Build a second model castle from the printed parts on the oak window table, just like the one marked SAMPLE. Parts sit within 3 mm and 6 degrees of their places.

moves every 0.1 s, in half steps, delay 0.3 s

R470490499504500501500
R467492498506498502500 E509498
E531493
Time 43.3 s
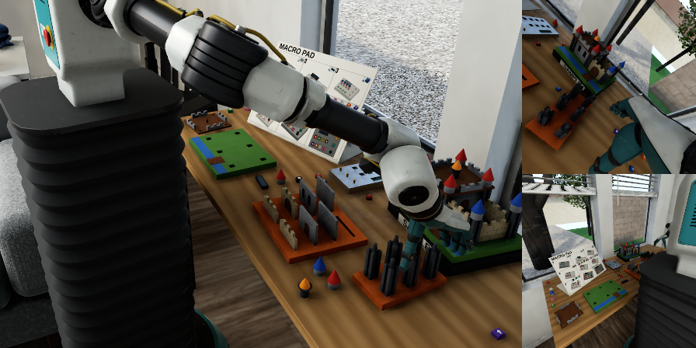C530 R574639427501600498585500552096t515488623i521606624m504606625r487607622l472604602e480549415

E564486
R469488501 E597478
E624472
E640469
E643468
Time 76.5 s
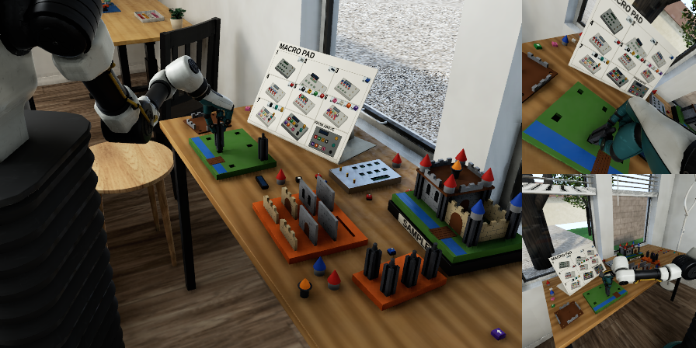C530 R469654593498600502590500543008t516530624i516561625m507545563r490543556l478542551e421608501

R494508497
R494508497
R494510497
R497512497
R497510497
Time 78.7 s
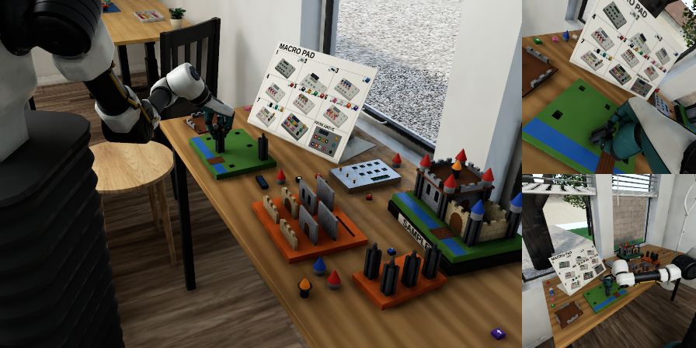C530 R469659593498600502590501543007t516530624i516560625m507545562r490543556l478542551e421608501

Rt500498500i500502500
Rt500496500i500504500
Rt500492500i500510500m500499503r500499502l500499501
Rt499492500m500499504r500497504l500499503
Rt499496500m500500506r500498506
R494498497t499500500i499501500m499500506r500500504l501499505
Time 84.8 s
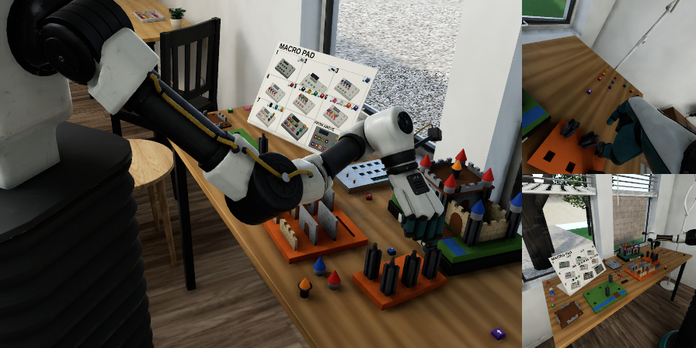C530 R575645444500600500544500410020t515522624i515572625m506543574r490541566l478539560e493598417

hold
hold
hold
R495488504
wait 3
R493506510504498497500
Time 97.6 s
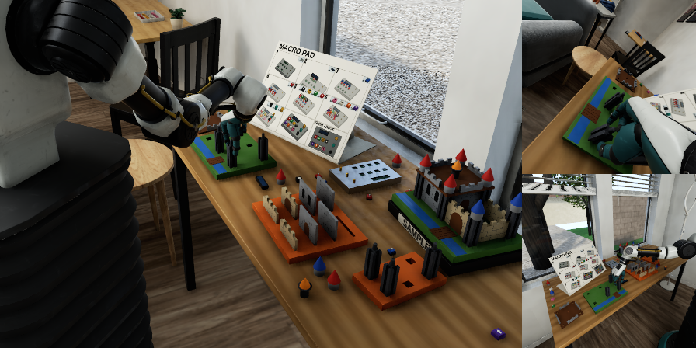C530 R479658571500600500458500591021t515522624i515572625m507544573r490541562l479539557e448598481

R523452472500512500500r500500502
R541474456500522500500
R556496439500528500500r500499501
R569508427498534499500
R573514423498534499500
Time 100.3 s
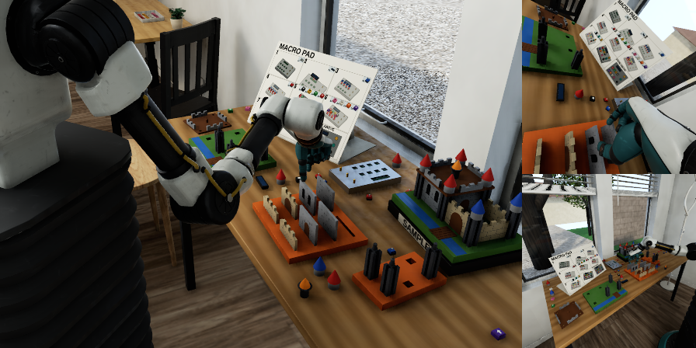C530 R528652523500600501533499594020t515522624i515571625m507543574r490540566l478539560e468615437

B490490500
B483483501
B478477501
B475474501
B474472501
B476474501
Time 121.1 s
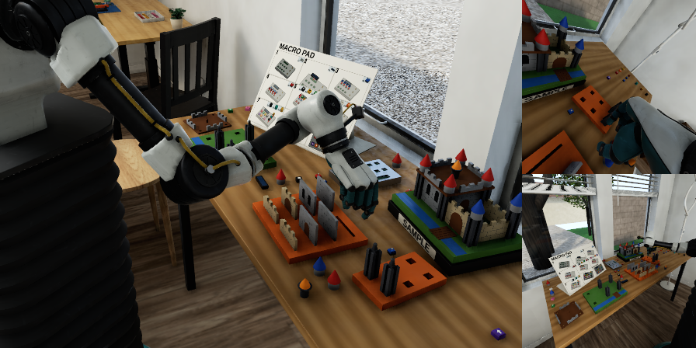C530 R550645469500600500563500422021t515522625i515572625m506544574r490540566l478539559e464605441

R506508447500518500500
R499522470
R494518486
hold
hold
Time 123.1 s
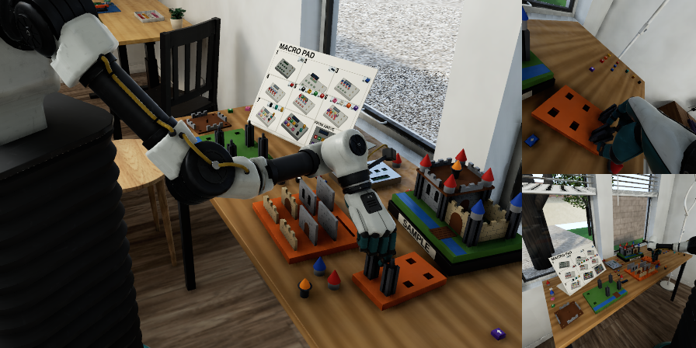C530 R557659451501600500545499411021t515522625i515572625m506544574r490540566l478539559e466603439

Rt500506500i500496500
hold
Rt500506500i500495500
Rt500505500i500495500
Rt500505500i500495500
Rt499505500i500495500
Rt499503500i500495500
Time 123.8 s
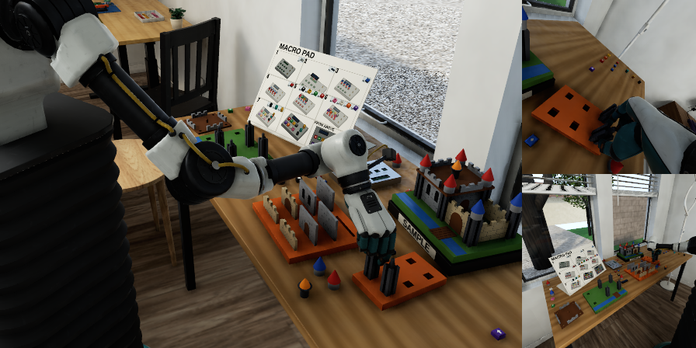C530 R557659451501600500545499411013t515527625i515568625m506544574r490540566l478539559e466603439

Rt500505499i501496499r500500499
Rt501511496i502490496m500500497r500500497l501500498
Rt502518493i503485494
R496486505i502484495m500500497r500500497l501501497
R497466503m500500497r500500497
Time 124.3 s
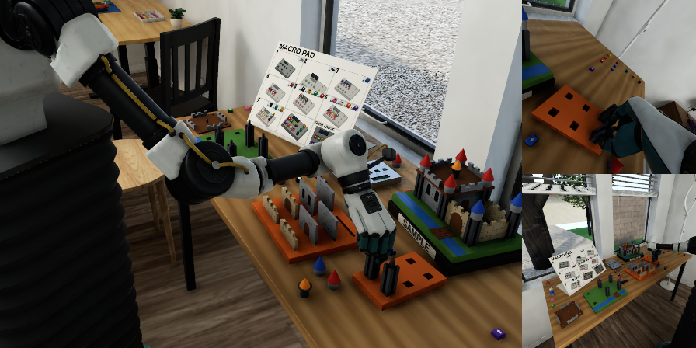C530 R557659451501600500545499411008t515531625i515563626m506544574r490540566l478539559e466603439

R495442503i502484495m500500497r500500497l501500498
R495424503501500498500m500500497r500500497l500500498
R492422504m500500497r500500497l500500498
R488426517503496499500
R482436532503488499500m500500497r500501497l500501498
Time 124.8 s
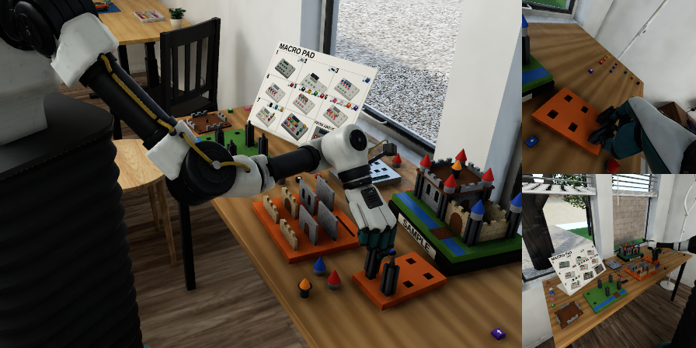C530 R557655451501600500545499411005t516533624i515563625m507544570r490540562l479540556e467601436

R477456539500476500500
R478476537500468500500t502515495m500500497l500501498
R474488544500462500500
R471492554500460500500m500501498r500501499l500501499
R468494561500460500500
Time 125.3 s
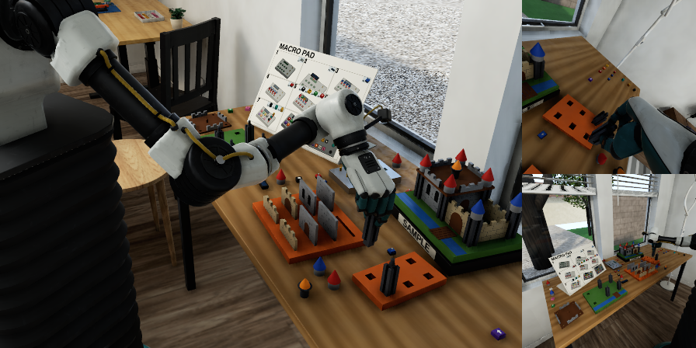C530 R554639457501600500553499415005t516533624i515563625m507544565r490540558l478541553e469598431

R468496561500460500500
R468496563502460501500t501515495r499502499
R468496563502460501500
R468494563500460500500
R468496561500460500500
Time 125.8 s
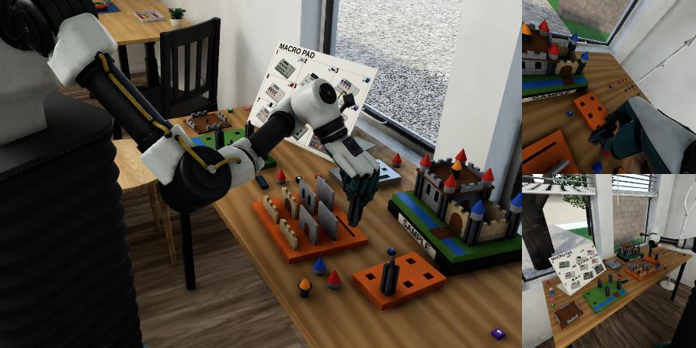C530 R548637471501600500579499438006t516533624i515563625m507545563r490541556l478542551e464602432

R470496564500460500500
R470496564500460500500
R468494563500460500500
R467494565502460501500
R468496563500460500500
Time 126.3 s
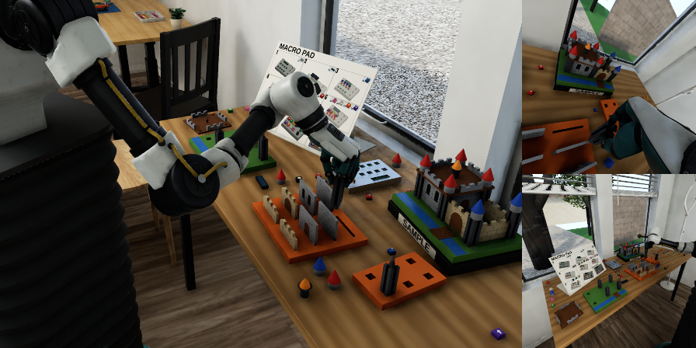C530 R541636487501600501595500469006t516533624i515563625m507545563r489543556l478542551e459608437

R468496563500460500500
R468496563500460500500
R471496560500462500500
R474498549500470500500
R481498536502478501500
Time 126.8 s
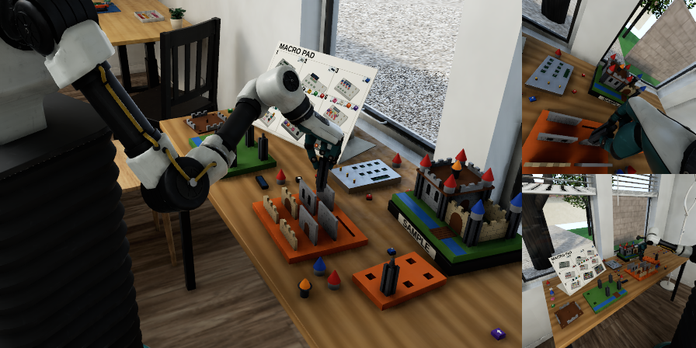C530 R534635503500600501600500504006t516533624i515563625m507545563r489543556l478542551e454613445

R488500519502488501500
R491500508
hold
hold
hold
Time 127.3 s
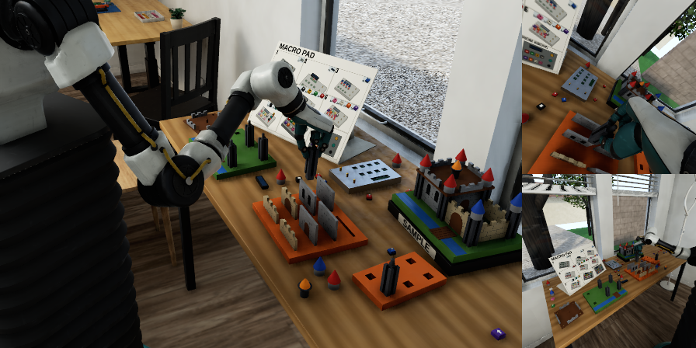C530 R530634514500600501596500527006t516533624i515563625m507545563r489543556l478542551e451615451

Rt501514496i503483494
hold
R495502503
hold
Rt501516495
hold
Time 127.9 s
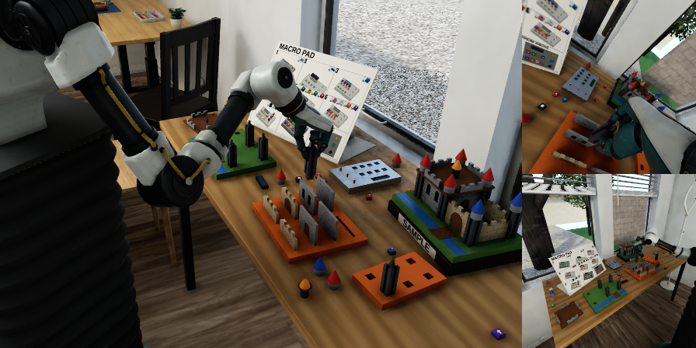C530 R529634514499600502596500527006t516532624i516562625m507545563r489543556l478542551e451615451

hold
B500500504
B500500516
B500500533
R495502503498498499500 B500500548
B500501559
B500501565
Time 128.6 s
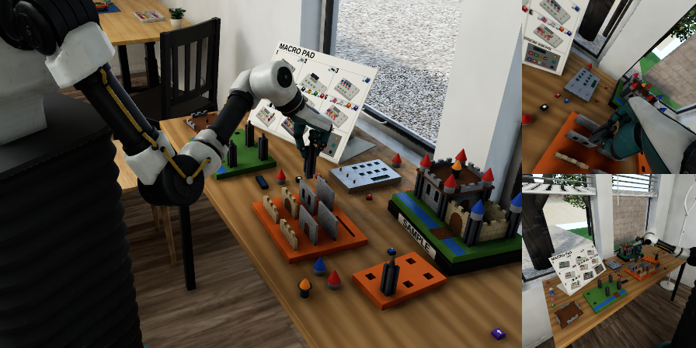C530 R529634517499600502596500529006t515532624i516562625m507545563r489543556l478542551e451615453

B499500567
B499500562
B500500553
B500500538
B500500522
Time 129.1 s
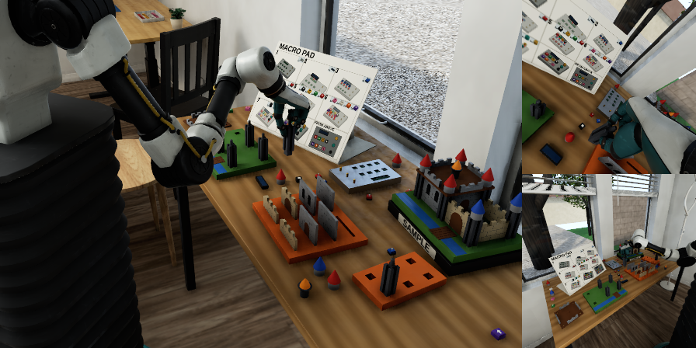C530 R516634550499600501587500549006t515532624i516562625m507545563r489543556l478542551e454615471

hold
hold
hold
hold
hold
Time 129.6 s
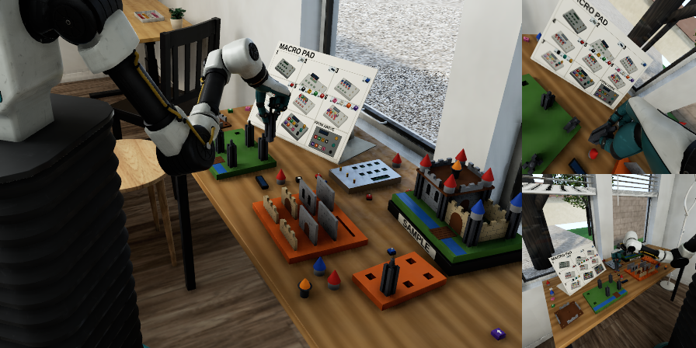C530 R506634566499600501580500559006t515532624i516562625m507545563r489543556l478542551e455615480

hold
R490480503t502516495
R481466511500494500500
R472472524501482498500
R460494535500470500500
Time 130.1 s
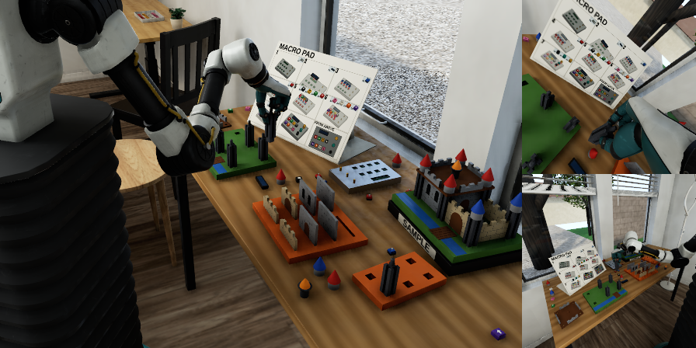C530 R506634566499600501581500559006t515532624i516562625m507545563r489543556l478542551e455615480

R454506543500462500500
R451508548502460501500
R448510548503460500500
R448510548501460498500
R448508548501460498500
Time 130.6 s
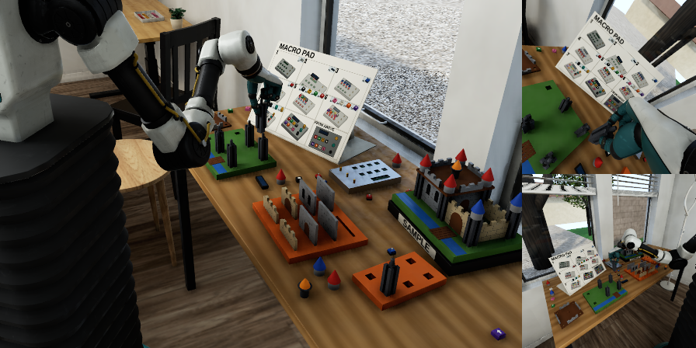C530 R499630574499600501566500575006t516532624i516562625m507545563r489543556l478542551e452615486

R448508548500462500500
R448510548502462501500
R448510548503460500500
R447508545503460500500
R447508545501462498500
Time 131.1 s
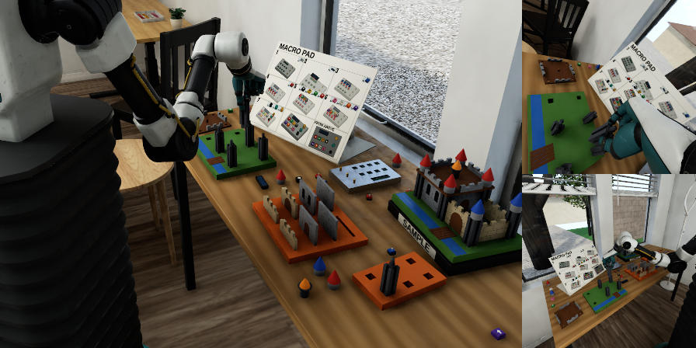C530 R487632586499600501537500593006t516532624i516562625m507545563r489543556l478542551e445615494

R448510548501462498500
R447508550501460498500
R448508548502460501500
R447508545502462501500
R453510542503462500500
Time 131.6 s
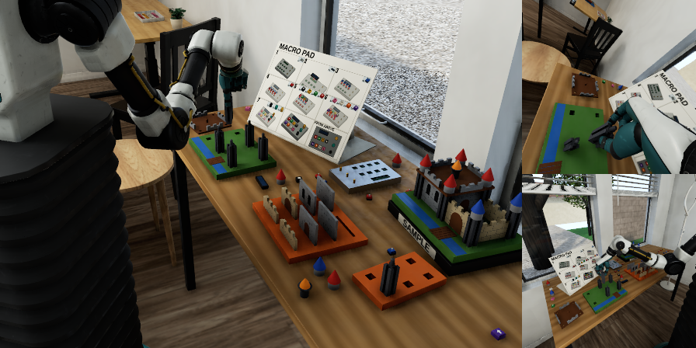C530 R475634599499600502503498600006t516532624i516562625m507545563r489543556l478542551e439613504

R455510539501462498500
R460514532501464498500
R465520526500468500500t503516495i502485495
R469544521500478500500
R473564519
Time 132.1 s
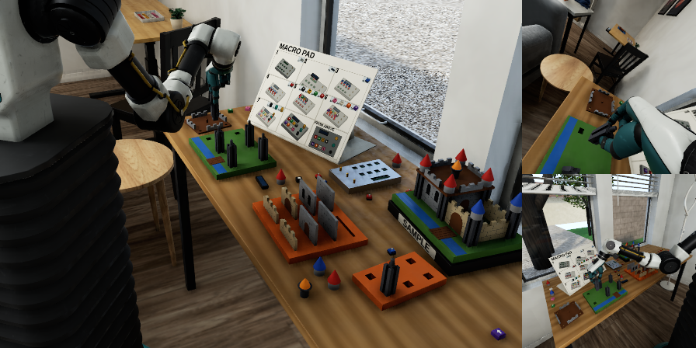C530 R464637610498600502470497595006t516532624i516562625m507545563r489543556l478542551e436607515

R481570508
R489554501
R494530495
R494510495
hold
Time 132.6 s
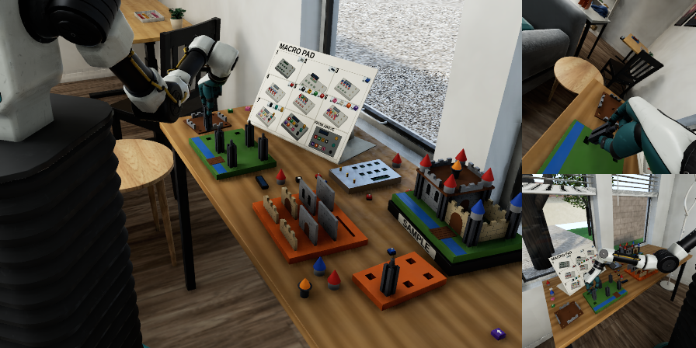C530 R458650615497600501458498591006t517532624i515562625m507545563r489543556l478542551e434603521

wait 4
R495498496
hold
Rt501516495
hold
hold
R494502498501498498500
R494506498501496498500
R491510498500496497500
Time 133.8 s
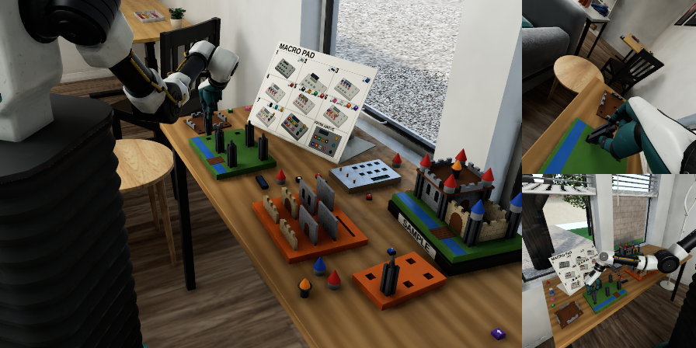C530 R458652615498600502458497591006t517532624i515562625m507545563r489543556l478542551e434604520

R492512497
R492512497
R495510496
R495510496
R494510495t500516495i503484494
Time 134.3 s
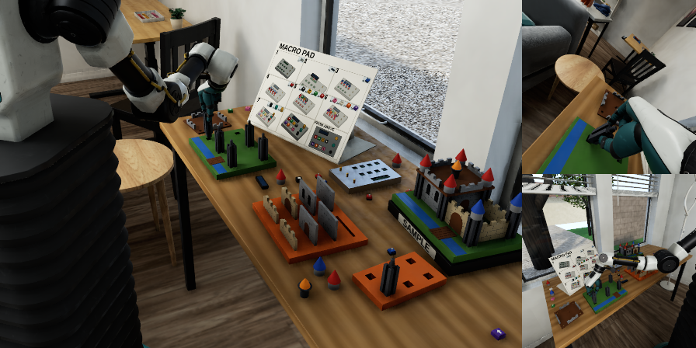C530 R458654616499600502457498590006t517532624i515562625m507545563r489543556l478542551e433604521

R494510495
R494510495
R494510495
R494510495
R494512495
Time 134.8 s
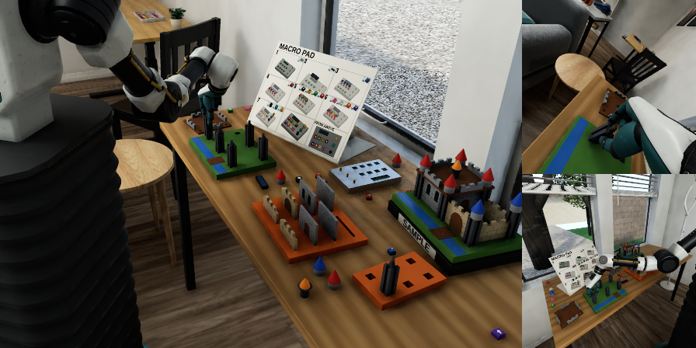C530 R458657616499600502457498590006t516532624i516562625m507545563r489543556l478542551e433603521

R494512495
hold
R494504495
hold
hold
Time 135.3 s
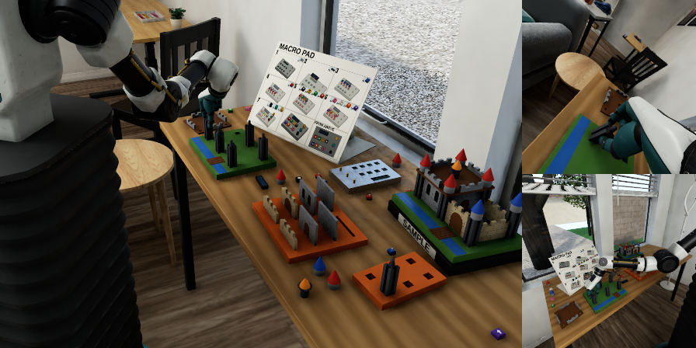C530 R458659616499600502457498590006t516532624i516562625m507545563r489543556l478542551e434603521

R495500496
hold
R494500495
hold
R494498495
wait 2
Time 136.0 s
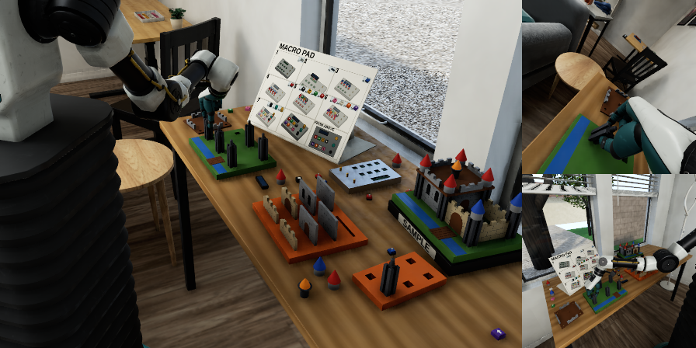C530 R458659616499600502457498590006t516532624i516561625m507545563r489543556l478542551e434603521

hold
Rt502515495i502486495
Rt501507498i501493498
Rt500499500i500501500
Rt500498500i500502500
Rt500496500i500504500
Rt500491500i500508500m500499503r500498502l500499502
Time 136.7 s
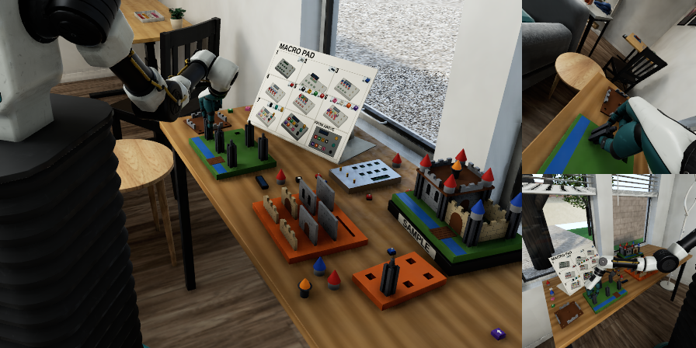C530 R458659616499600502457498590007t516532624i516562625m507545563r489543556l478542551e434603521

Rt499492500m500499506r500499504l500499503
Rt499495500i499504500r501497505l501498505
Rt499499500m500500506r500499506l501499503
R494488495m500500505r500500504
R494466495m499500505r500501503l500500502
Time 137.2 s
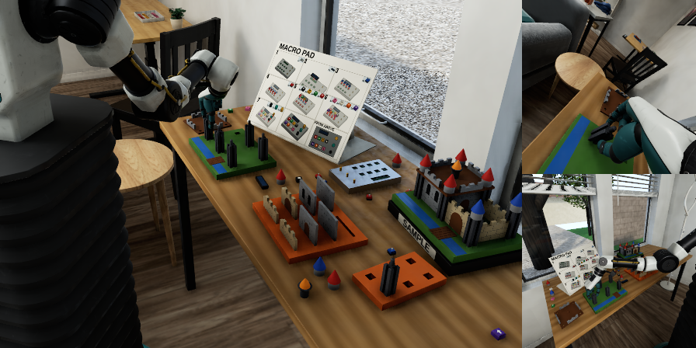C530 R458659616499600502457498590019t516523624i516570625m507544566r490541558l478541553e434603521

R496444492m499500502r500500502
R500432490m500500502r500500502
R509440482500504500500m500500501l500500501
R518456473500514500500r500500501
R525474464500524500500l501500501
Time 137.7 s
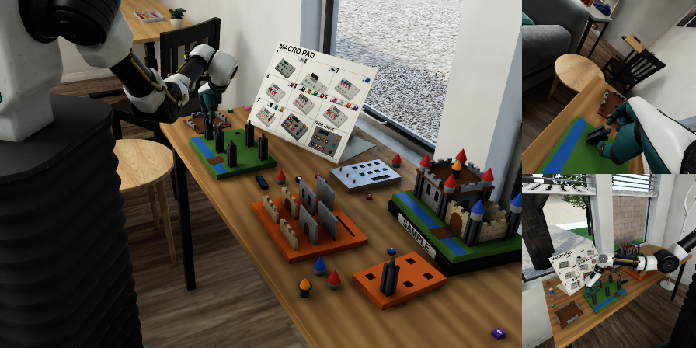C530 R458653615499600502457497590020t515522624i515571625m506544573r490541564l478540557e434604520

R528486464500532500500
R532496459498536499500
R535498454498538499500l500499501
R541500451500538500500
R543500447500538500500
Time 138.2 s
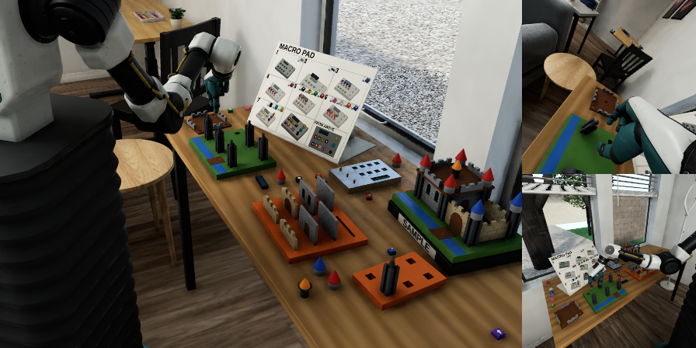C530 R465643609499600503472497596020t515522624i515571625m506544574r490540566l479540559e435608514

R543500447500538500500
R542500449498538499500
R542500449498538499500
R541500451497538500500
R542500449499538502500
